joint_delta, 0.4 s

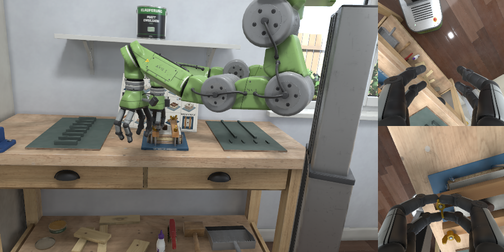R joints -8 -11 93 12 38 -115 126, 527 -135 966, 1 0 -100, 18 -98 0, 0, tips 20 -11 130, 18 4 130, -18 10 131, -18 -5 130. L joints -10 -22 93 40 56 -143 -39, 482 127 1024, 0 -1 -100, 25 97 -1, 60, tips 18 38 147, 18 -38 147, -18 -38 146, -18 38 146. Torso joints 794. Base. Camera 20 953 1323, 30 -91 -27, -94 -33 6

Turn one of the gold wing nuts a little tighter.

R500512497502512477521505t499497500i500503500m500501500r500497500 L500501499500500501499501i500500500m500500500r500500500 B500500500
